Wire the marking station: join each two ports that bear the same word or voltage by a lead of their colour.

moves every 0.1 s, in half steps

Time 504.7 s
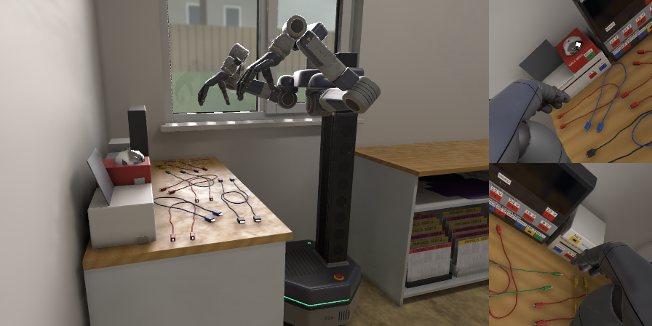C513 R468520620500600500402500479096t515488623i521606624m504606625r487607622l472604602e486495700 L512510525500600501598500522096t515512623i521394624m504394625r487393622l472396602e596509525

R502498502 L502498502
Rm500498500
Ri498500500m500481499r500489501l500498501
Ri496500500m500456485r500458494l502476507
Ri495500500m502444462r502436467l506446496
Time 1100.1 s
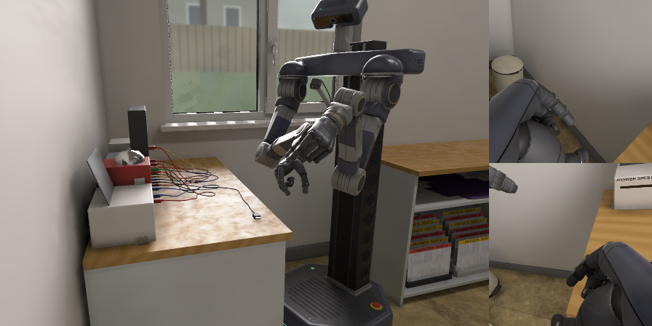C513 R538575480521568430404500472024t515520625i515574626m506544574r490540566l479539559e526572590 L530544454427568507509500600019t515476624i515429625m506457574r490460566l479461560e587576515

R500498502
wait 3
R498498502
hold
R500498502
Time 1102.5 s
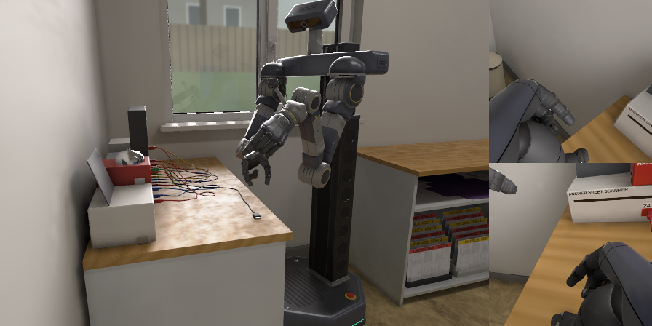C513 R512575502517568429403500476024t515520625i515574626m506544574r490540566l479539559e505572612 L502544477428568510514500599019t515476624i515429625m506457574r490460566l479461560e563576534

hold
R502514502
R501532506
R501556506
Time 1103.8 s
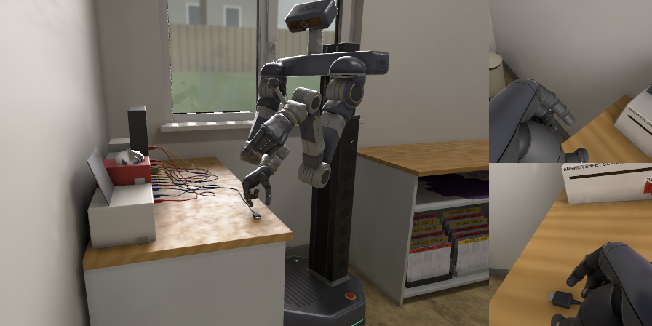C513 R512592501517568429403500477023t515521625i515573626m506544574r490540566l479539559e510576617 L503544477428568510514500599019t515476624i515429625m506457574r490460566l479461560e563576534

R487514492t500505500i500494500
R487522492500498500500t500505500i500493500
R489526494500498500500t500505500i500494500e492496499
R494524497t499505500i500493500
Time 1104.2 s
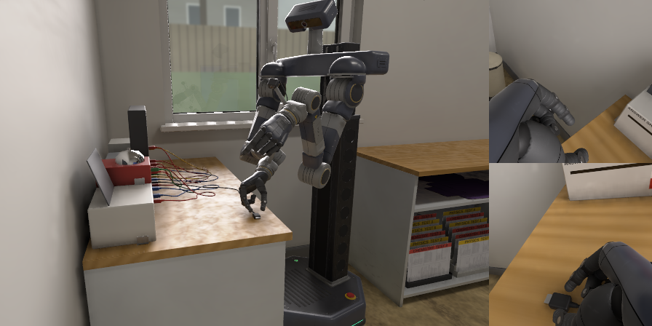C513 R510596499518568429403500475012t516527625i515565626m506543574r490540566l479539559e509576618 L503544476428568510514500599019t515476624i515429625m506457574r490460566l479461560e563576534

R498520500t499505500i500493500
R502512502t500505500i501493500
R502504502t500507498i501492497
Rt502519494i504480492m500500497r500500498l500500498
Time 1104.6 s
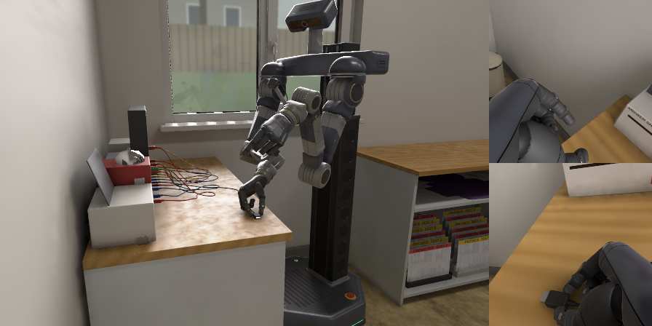C513 R509599499518568429403500475008t515529625i515561627m506543574r490540566l479539559e509576618 L503544477428568510514500599019t515476624i515429625m506457574r490460566l479461560e563576534

Rt503530487i506470485r500500497
Rt503532486i506468484m500500497l501500497
Rt503533486i506467484m500500497r500500497
R500498502t503532486m500500497r500500497l501501497
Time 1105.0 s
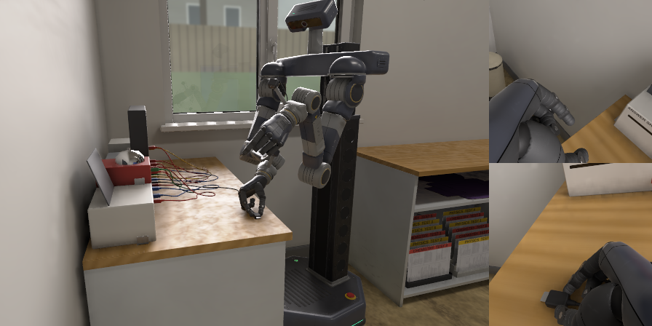C513 R509599499518568429403500475006t515531624i516560626m506544571r490540563l479539556e509576618 L503544477428568510514500599019t515476624i515429625m506457574r490460566l479461560e563576534

R500488502m500500497
R498474502500502500500m500500497r500500497l500500498
R487456506500506500500i507467483m500500497l500500498
R472442514500514500500m500500497r500501497l500500498
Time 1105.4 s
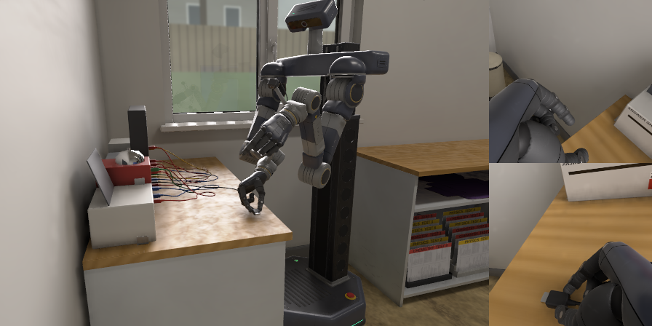C513 R508594499517568429403500477006t515531624i515560626m506544567r490540560l479540554e508575617 L503544476428568510514500599019t515476624i515429625m506457574r490460566l479461560e563576534

R452434526500524500500
R439432534500532500500m500500497l500501498
R430430539500534500500r499501498e482490485
R430430541500536500500e478486483
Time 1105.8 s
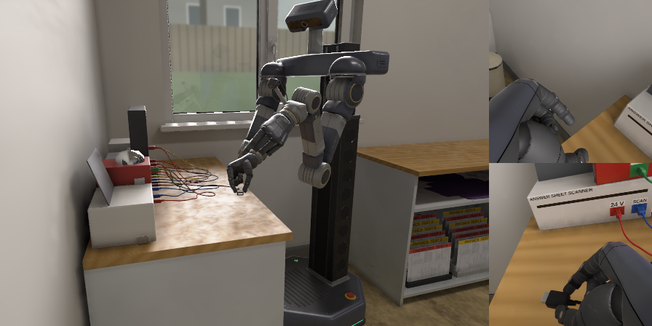C513 R495580506501568427400500498006t515531624i515560626m507544564r490541557l479541551e506574615 L503544477428568510514500599019t515476624i515429625m506457574r490460566l479461560e563576534

R429438549500540502500m500501499r500501499l500501499e484488484
R432444557500544502500e488490484
R433448562500546500500r500502499e488488484
R433450562500546500500e484484482
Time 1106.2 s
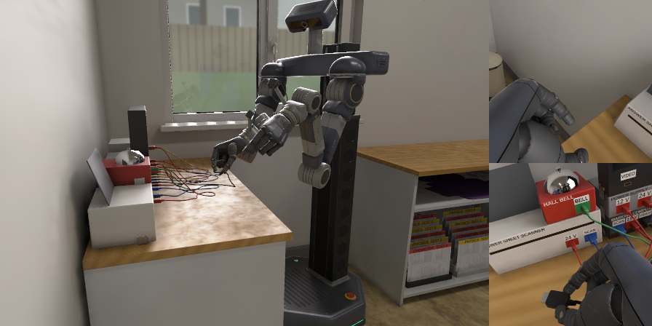C513 R479567518478568430405500530007t515531624i515560626m507545563r490542556l478542551e503572612 L503544477428568510514500599019t515476624i515429625m506457574r490460566l479461560e563576534

R431450563500546500500
R431452563500546500500
R433462564500548502500
R435474566500550502500
